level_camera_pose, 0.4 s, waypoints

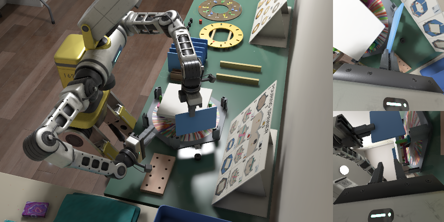R -109 1087 991, 57 0 82, 0 100 0, 30. L 44 1046 1045, 0 100 0, 24 0 -97, 3. Base. Camera 1227, -3 70 71, 100 5 0
R473772498557500582500600500030 L511762511500600500524500403003 B500500500

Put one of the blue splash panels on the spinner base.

R473772498557499582500600500030 L511767511500600500524500403000
